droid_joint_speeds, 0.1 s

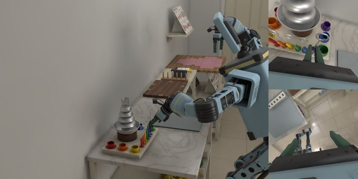R joints 160 58 -91 107 -56 115 -123, 386 -302 1196, 0 1 -100, 0 -100 -1, 110. L joints 123 90 -110 128 39 -58 72, 486 457 897, 66 19 -73, 28 -96 0, 11. Torso joints 392. Base. Camera -383 1779 1676, 56 -76 -34, -81 -58 -4

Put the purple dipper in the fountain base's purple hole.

[0.00, 0.00, 0.00, 0.00, 0.00, 0.00, 0.00, 0.00, -0.04, -0.02, -0.02, -0.01, -0.07, 0.03, 0.05, 0.93, 0.000, 0.000, 0.000, 0.00]
